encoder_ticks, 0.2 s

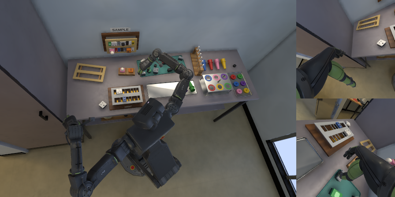R joints 96 68 -85 90 124 -81 -60, 453 -313 110, 2 0 -100, 14 99 0, 56, tips 15 11 124, 24 82 125, 6 82 125, -10 40 66, -21 39 60. L joints 34 117 10 118 117 -84 30, 302 356 306, 0 0 -100, -100 0 0, 96, tips 15 12 123, 21 -106 124, 4 -106 125, -13 -107 122, -28 -104 102. Torso joints 333. Base. Camera -131 301 1377, 26 -35 -90, -63 -77 11
3145,2823,1084,3068,3456,1123,1370,56,15,11,124,24,82,125,6,82,125,-10,40,66,-21,39,60,2440,3375,2165,3393,3378,1096,2386,96,15,12,123,21,-106,124,4,-106,125,-13,-107,122,-28,-104,102,333,0,0,2048

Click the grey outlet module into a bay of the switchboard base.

3170,2910,1060,3058,3423,1158,1439,56,15,11,124,24,82,125,7,82,125,-10,40,65,-21,39,60,2440,3374,2164,3393,3377,1096,2387,96,15,12,123,21,-106,124,4,-106,125,-13,-107,122,-28,-104,102,333,0,0,2048
